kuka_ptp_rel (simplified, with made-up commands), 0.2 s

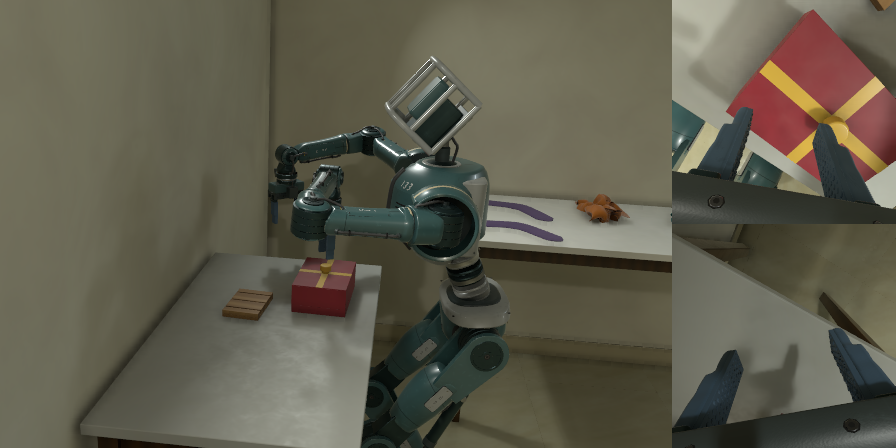R joints 112 65 -117 96 -82 83 -100, 460 -383 142, -1 0 -100, -79 -61 1, 71. L joints 94 16 -85 116 96 -94 121, 320 -4 174, 1 0 -100, 36 -93 0, 51. Torso joints 322. Base. Camera 299 1765 829, 0 -95 -31, -100 -1 5

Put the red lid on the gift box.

R: PTP_REL {A1 -0.04, A2 0.00, A3 -0.01, A4 -0.07, A5 0.02, A6 -0.03, A7 -0.08}
L: PTP_REL {A1 0.38, A2 6.79, A3 1.57, A4 4.46, A5 1.59, A6 -1.25, A7 -2.12}
